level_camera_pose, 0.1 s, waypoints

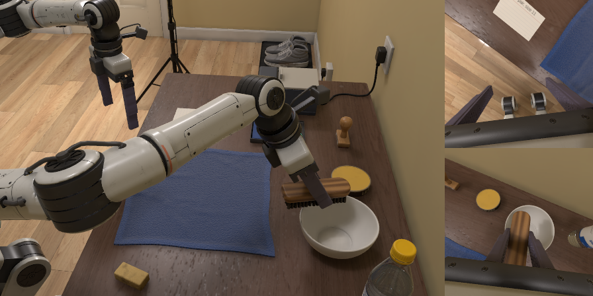R 180 569 592, 49 87 8, 16 0 -99, 41. L -266 598 921, 0 100 0, 62 0 -79, 128. Camera 688, 0 62 79, 100 1 0
R545642398549587508516500401041 L433650480500600500562500421128

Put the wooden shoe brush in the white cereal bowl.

R557644391550586494489500401031
